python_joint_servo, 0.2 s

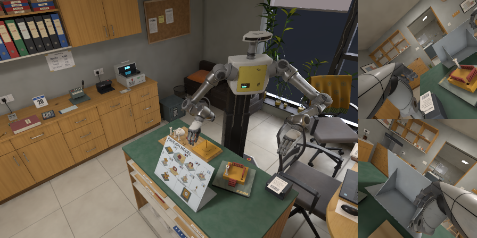R joints -7 41 -4 127 -4 -80 62, 506 -503 198, 27 -15 -95, 73 -62 30, 40, tips 14 23 134, 26 79 135, 7 79 135, -11 43 71. L joints 49 44 -61 105 32 -32 36, 696 29 232, 28 -31 -91, -62 67 -42, 104, tips 9 10 133, 25 -112 135, 6 -113 135, -11 -113 131. Torso joints 914. Base. Camera 1665 -641 1183, -83 3 -56, 7 100 -5
right.servo_j([-0.120, 0.708, -0.063, 2.219, -0.075, -1.401, 1.077])
right.gripper.move(0.040)
right.move_thumb(0.014, 0.023, 0.134)
right.move_index(0.026, 0.079, 0.135)
right.move_middle(0.007, 0.079, 0.135)
right.move_ring(-0.011, 0.043, 0.071)
left.servo_j([0.857, 0.760, -1.073, 1.824, 0.564, -0.559, 0.624])
left.gripper.move(0.104)
left.move_thumb(0.009, 0.010, 0.133)
left.move_index(0.025, -0.112, 0.135)
left.move_middle(0.006, -0.113, 0.135)
left.move_ring(-0.011, -0.113, 0.131)
torso.move(0.914)
base.move(0.000, 0.000, 0.000)

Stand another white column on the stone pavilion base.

right.servo_j([-0.227, 0.737, 0.026, 2.278, -0.010, -1.443, 1.076])
right.move_middle(0.006, 0.080, 0.135)
left.servo_j([0.857, 0.759, -1.073, 1.823, 0.563, -0.558, 0.623])
